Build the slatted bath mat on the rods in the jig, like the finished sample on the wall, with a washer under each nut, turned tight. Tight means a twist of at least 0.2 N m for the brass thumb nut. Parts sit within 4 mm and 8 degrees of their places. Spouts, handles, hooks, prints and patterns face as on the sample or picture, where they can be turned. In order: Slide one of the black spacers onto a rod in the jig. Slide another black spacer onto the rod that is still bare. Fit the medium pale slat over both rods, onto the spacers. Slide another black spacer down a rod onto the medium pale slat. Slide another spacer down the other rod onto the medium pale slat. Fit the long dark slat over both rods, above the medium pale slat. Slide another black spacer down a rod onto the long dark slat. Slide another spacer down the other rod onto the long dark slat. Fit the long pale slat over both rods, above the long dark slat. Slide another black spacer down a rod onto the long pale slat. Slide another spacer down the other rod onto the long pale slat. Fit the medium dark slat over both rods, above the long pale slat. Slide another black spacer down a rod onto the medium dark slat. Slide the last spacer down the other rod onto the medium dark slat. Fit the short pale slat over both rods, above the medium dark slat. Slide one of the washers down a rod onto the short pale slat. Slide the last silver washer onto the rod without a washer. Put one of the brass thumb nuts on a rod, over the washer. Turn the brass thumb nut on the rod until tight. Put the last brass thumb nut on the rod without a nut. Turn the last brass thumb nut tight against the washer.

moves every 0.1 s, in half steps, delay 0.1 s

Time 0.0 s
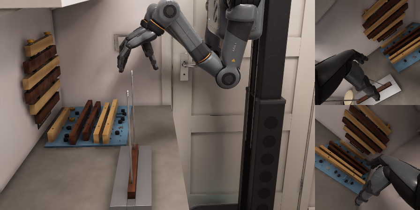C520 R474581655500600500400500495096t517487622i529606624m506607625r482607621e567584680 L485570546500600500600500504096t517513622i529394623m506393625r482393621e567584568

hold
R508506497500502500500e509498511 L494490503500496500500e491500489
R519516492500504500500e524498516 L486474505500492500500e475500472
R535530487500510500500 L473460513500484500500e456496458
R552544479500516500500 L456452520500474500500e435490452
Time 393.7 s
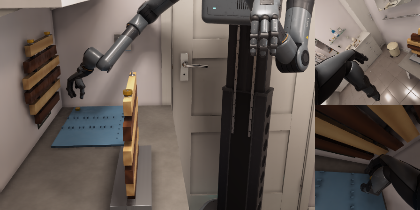C520 R403628644501600500414501550036t517521623i526573624m506574624r487541567e491534675 L568542478500600500523500597096t517513622i529394623m506393625r482393621e616564538

R472540593500506500500
R477548580500506500500
R484556562
R489548533502502502500
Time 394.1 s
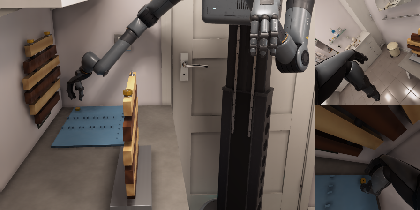C520 R397637664501600499416501554036t517521623i526573624m506574624r487541567e490539672 L568542478500600500523500597096t517513622i529394623m506393625r482393621e616564538

R497534510
R500520500
R502508500
hold
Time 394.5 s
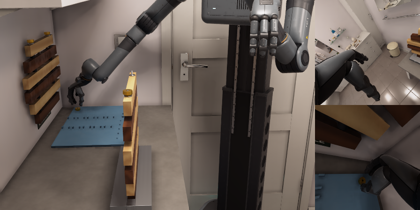C520 R395645669500600500417500555036t517521623i526573624m506574624r487541567e490545663 L568542478500600500523500597096t517513622i529394623m506393625r482393621e616564538

hold
hold
hold
R498514500
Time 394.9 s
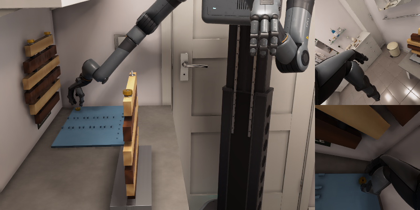C520 R395645669500600500416500555036t517521623i526573624m506574624r487541567e490545663 L568542478500600500523500597096t517513622i529394623m506393625r482393621e616564538

R498528500
R500530498
R500524500
R500514500
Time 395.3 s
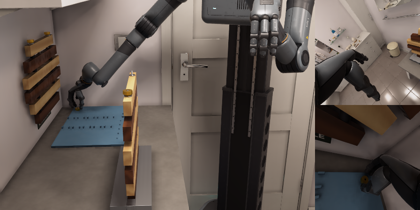C520 R395650669500600500417500555036t517521623i526573624m506574624r487541567e489548656 L568542478500600500523500597096t517513622i529394623m506393625r482393621e616564538

hold
hold
Rt500502500i500498500m500498500
Rt500504500i500496500m500496500
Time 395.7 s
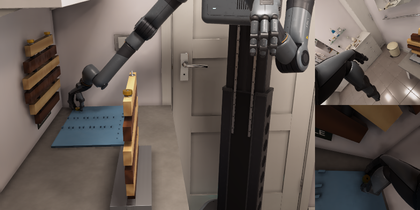C520 R395651669500600500417500555036t517521623i526573624m506574624r487541567e488550652 L568542478500600500523500597096t517513622i529394623m506393625r482393621e616564538

R500500500i500496500m500496500
Rt500503500i500496500m500496500
Rt500503500i500496500m500496500
Rt500503500i500496500m500496500
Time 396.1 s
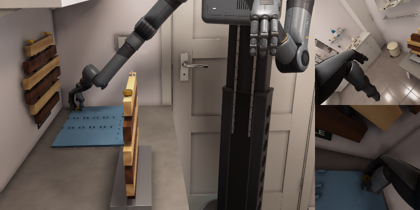C520 R395651669500600500417500555028t517525623i526569624m506569624r487541567e488550652 L568542478500600500523500597096t517513622i529394623m506393625r482393621e616564538

Rt500503500i500496500m500496500
Rt500503500i500496500m500496500
Rt500499500i500501500m500496500
Ri500501500m500498500
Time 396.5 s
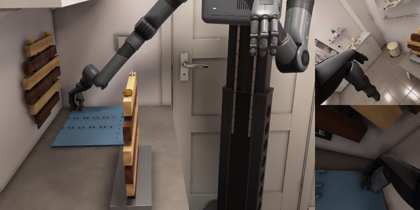C520 R395651669500600500417500555021t517527623i525565625m506564624r487541567e488550652 L568542478500600500523500597096t517513622i529394623m506393625r482393621e616564538

Rt500504499i500498499m500500499r500500499
Rr500500497
hold
Ri500498500m500499500r500500497
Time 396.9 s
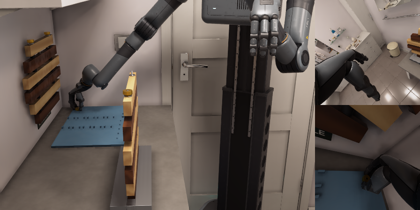C520 R395651669500600500417500555021t517527623i525564624m506564624r487541566e488550652 L568542478500600500523500597096t517513622i529394623m506393625r482393621e616564538

Rr500500497
hold
hold
R500482500
